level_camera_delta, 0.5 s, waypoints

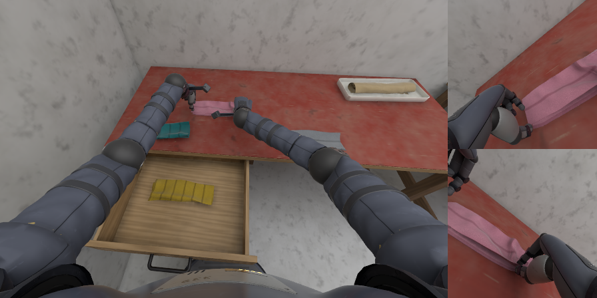R 66 586 634, 3 91 41, 6 -42 91, 0, tips 14 39 125, 16 52 126, 7 45 63, -10 43 56, -22 41 51. L -142 557 653, 1 100 7, -6 7 -100, 17, tips 15 -24 125, 15 -70 125, 6 -44 74, -10 -40 66, -21 -39 59. Base. Head 0 54. Camera 1405, 0 81 58, 100 0 0

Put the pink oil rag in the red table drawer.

R500503500500500500500t504528487i506473487m500500500r500500500l501499500 L499501500500500500501t500501500i500501500m500500500r500500499l500499500 B500500500 E499500
